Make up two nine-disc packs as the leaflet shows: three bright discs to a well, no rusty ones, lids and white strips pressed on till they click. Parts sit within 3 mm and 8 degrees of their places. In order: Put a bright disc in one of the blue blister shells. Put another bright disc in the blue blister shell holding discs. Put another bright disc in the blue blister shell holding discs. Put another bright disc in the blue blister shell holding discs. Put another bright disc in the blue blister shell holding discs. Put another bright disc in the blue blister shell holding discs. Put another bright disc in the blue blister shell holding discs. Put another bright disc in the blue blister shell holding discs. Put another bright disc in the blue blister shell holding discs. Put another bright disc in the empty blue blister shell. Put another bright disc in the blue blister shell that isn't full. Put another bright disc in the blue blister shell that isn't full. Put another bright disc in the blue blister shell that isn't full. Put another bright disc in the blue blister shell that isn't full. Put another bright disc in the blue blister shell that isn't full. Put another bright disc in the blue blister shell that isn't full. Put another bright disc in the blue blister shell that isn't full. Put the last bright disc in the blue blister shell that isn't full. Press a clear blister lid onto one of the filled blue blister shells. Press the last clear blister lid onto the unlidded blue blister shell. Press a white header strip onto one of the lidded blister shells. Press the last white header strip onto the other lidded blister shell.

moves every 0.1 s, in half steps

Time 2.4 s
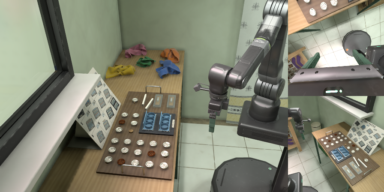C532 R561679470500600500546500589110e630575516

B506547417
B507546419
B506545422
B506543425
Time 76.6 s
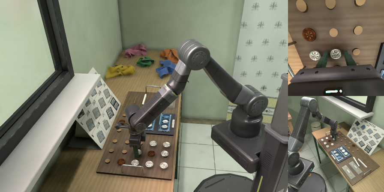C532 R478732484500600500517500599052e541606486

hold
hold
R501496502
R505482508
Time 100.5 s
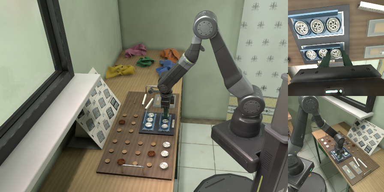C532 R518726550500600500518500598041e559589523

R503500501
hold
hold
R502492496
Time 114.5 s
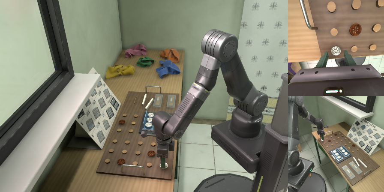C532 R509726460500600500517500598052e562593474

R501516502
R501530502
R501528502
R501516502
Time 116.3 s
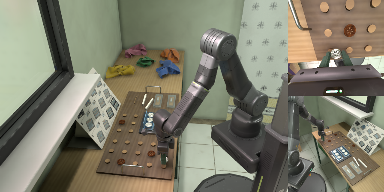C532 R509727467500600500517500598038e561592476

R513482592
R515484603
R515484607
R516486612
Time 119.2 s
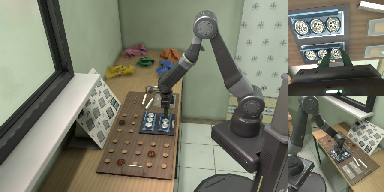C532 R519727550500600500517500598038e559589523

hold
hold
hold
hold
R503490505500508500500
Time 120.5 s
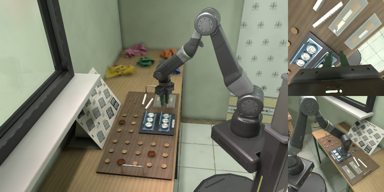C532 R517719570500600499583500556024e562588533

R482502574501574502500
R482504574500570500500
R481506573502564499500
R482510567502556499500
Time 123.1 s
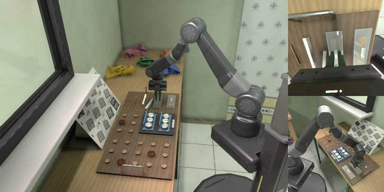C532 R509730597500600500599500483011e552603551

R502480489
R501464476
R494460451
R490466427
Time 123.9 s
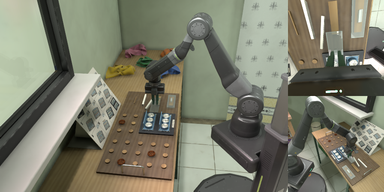C532 R503719568500600500599500483011e555593533

R476486394
R476492398
R475502411
R476510427
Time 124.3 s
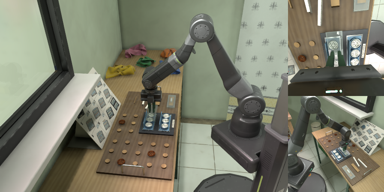C532 R498719547500600500599500483011e555591521

R484518453
R493520478
R498512494
hold
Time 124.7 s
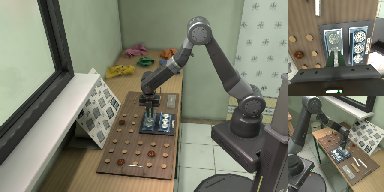C532 R496722542500600500599500483011e552593518

hold
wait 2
R500506500
R498512501
R498514501
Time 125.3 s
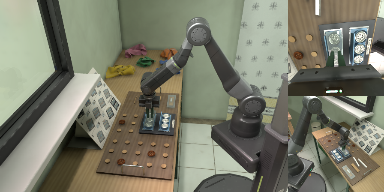C532 R495723542500600500599500483011e550594519

R500514500
R502518499
R502522499
R503520501
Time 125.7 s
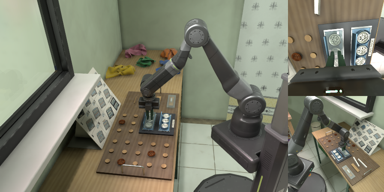C532 R495726543500600500599500483011e548596519

hold
hold
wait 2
R502504499
R502492499
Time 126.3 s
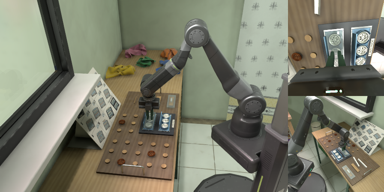C532 R495726543500600500599500483011e549596519

R502490499
hold
hold
hold
hold
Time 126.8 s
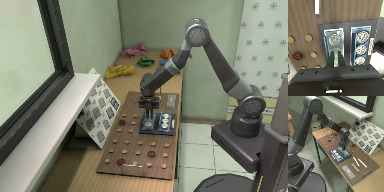C532 R495725542500600500599500483011e549595519

R502502499
R502506499500500500513
hold
hold
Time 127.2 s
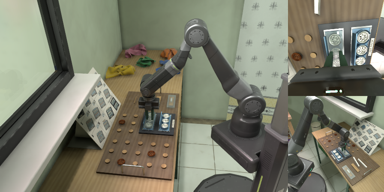C532 R495726542500600500599500483024e549595519

hold
R503496501
R504482507
R508466516
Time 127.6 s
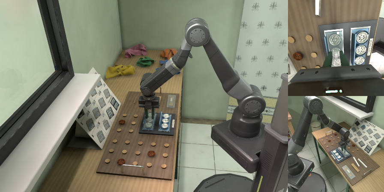C532 R495724543500600500599500483024e550595519

R520466535
R534476552
R546486566
R553492573
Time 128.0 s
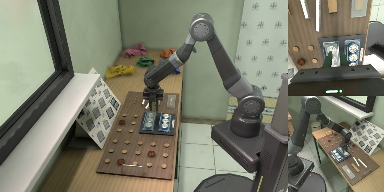C532 R503719555500600500599500483024e556591524

R559498579
R561500582
R561502582
R561504582
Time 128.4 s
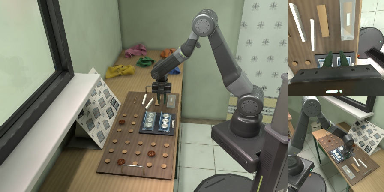C532 R515719573500600499599500483024e561590533

R560506580
R558508577
R552510569
R546512559
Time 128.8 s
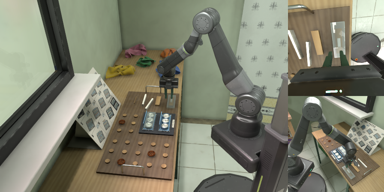C532 R527722589500600499599500483024e564591543

R534516540
R520518523
R508512509
hold
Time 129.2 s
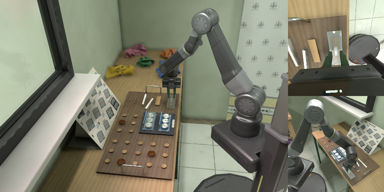C532 R530725593500600500599500483024e564593548

hold
hold
hold
R502514499
R502528499
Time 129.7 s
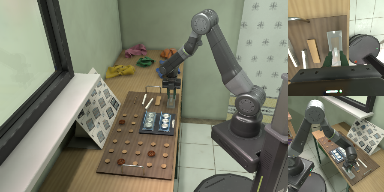C532 R530727593500600500599500483024e564593549

R502526499
R502516499
hold
hold
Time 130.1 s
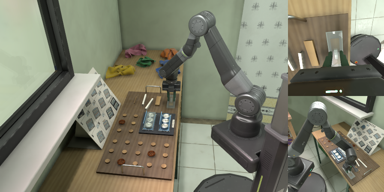C532 R530730593500600500599500483024e561596550

hold
R503500498500500500476
hold
R503498501
hold
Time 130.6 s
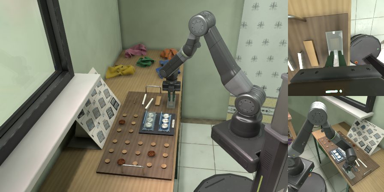C532 R531730593500600500599500483011e561596550

R502498499
hold
R500490493
R500472486
R496462464
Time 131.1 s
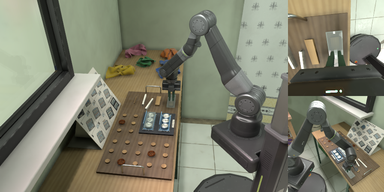C532 R530728592500600500599500483011e563594549

R491464439
R486470416
R483474401
R481478395
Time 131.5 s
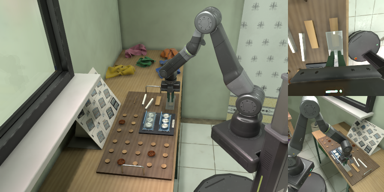C532 R527721576500600500599500483011e565588537

R479480392
R479484392
R478490394
R477498403
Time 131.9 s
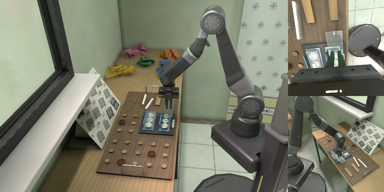C532 R522718552500600500599500483011e567584523

R476506416
R479514439
R488520467
R494516487
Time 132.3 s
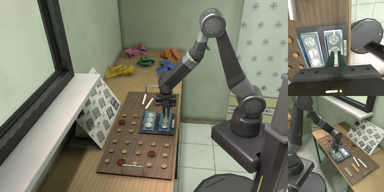C532 R518721539500600500599500483011e564585516

hold
hold
R503500501
hold
R500502500
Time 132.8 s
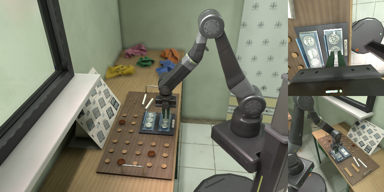C532 R517722538500600500599500483011e563586516

R498508501
R498512501
R500514500
R500518500
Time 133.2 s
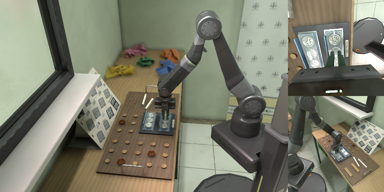C532 R517725539500600500599500483011e560587517

R500524500
R503520501
R503518501
hold
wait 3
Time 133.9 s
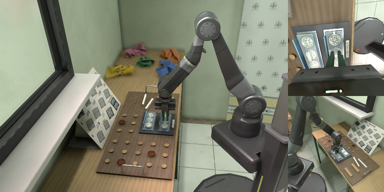C532 R517726539500600500599500483011e559588517

R502504499
R502492499
R502490499
hold
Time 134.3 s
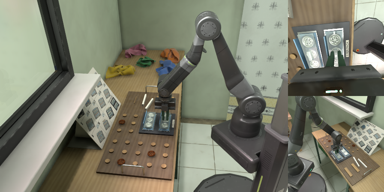C532 R517725538500600500599500483011e560588517

hold
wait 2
R502502499
R502506499500500500513
hold
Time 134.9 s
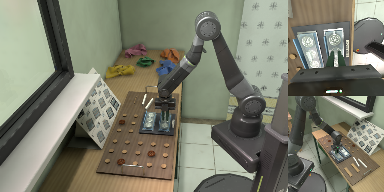C532 R517726538500600500599500483011e559588517

hold
hold
R504496502
R505480508
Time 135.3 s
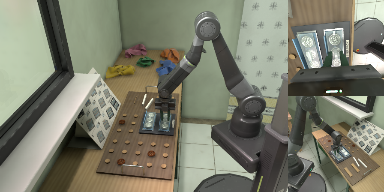C532 R517726538500600500599500483024e559588517

R503464519
R491466542
R478478565
R466490582
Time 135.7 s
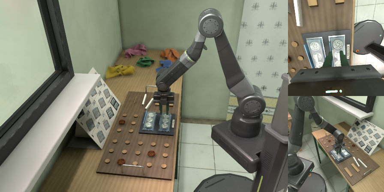C532 R515719547500600500599500483024e562586521

R458498592
R454502597
R451504600
R451506600501500502500
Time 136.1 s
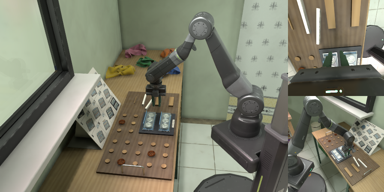C532 R504720568501600500599499483024e555593532

R451508600
R452510598
R454512595
R458514585
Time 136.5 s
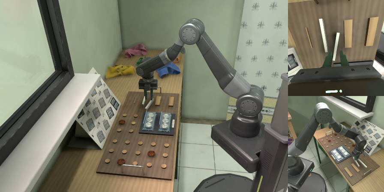C532 R494722589500600499599500483024e548603544

R463516572
R474518548
R487518528
R495510511
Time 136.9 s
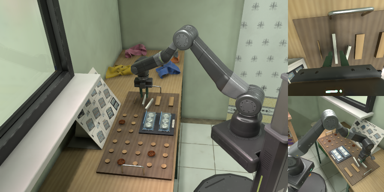C532 R488726601500600500599500483024e543612551

hold
hold
hold
hold
R503514501
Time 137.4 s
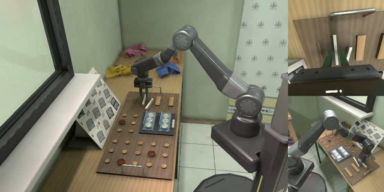C532 R487727601500600500599500483024e543612551

R504530499
R503530498
R502516499
R502506499
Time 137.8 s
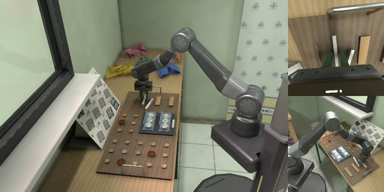C532 R487733601500600500599500483024e541615552

hold
hold
R502498499500500500476
hold
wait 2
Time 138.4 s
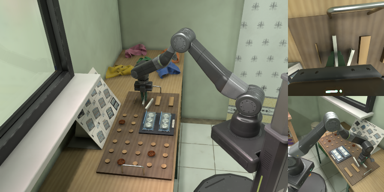C532 R487733601500600500599500483010e541616552

hold
hold
R503490498
R502474496
R502464482
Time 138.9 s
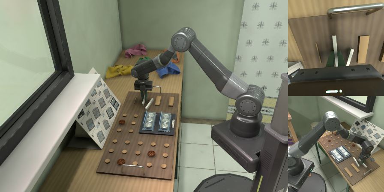C532 R487730601500600500599500483010e541614552

R503464457
R504466433
R504470418
R504472409
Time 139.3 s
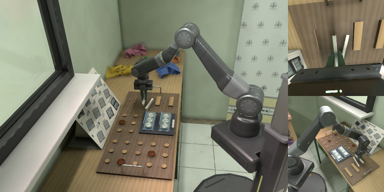C532 R488724588500600500599500483010e544606543

R504472404
R503474400
R503476400
R505480401
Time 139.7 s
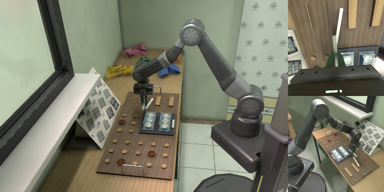C532 R488718567500600500599500483010e548598531

R505484406
R503492414
R502500427
R504510445
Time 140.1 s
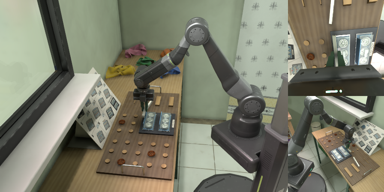C532 R488717548500600500599500483010e550595521

R502518467
R502516484
R502508496
hold
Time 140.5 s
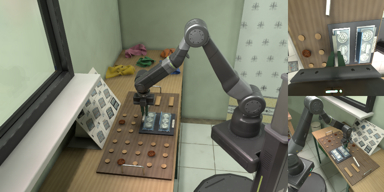C532 R488720544500600500599500483010e549595519

hold
hold
R502506499
R502514499
R500518500
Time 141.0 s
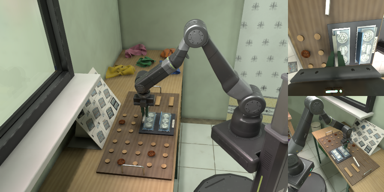C532 R488722544500600500599500483010e548596519

R501518502
R503522501
R503524501
R502520499
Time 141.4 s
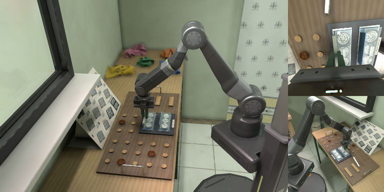C532 R488725544500600500599500483010e546598519

hold
hold
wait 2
R503504501
R502492499
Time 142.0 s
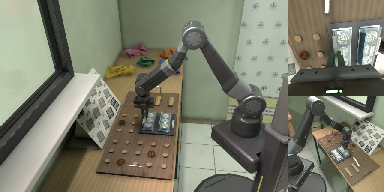C532 R488725544500600500599500483010e546598519

R502490499
hold
hold
hold
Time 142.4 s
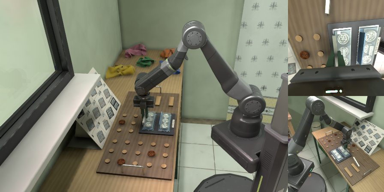C532 R488724544500600500599500483010e547597519

hold
R502502499
R502504499500500500510
R502504499500500500508
hold
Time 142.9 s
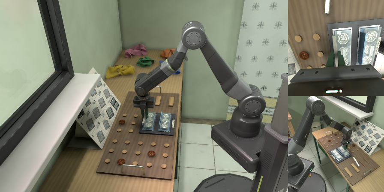C532 R488725544500600500599500483019e546598519

hold
R503496501
R503480505500504500500
R505466516500508500500
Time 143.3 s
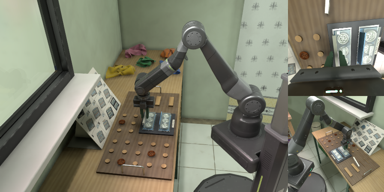C532 R488723544500600500598500482018e547597519

R509468542500512500500
R512482569500514500503
R517496592500516500500
R518504603500516500500
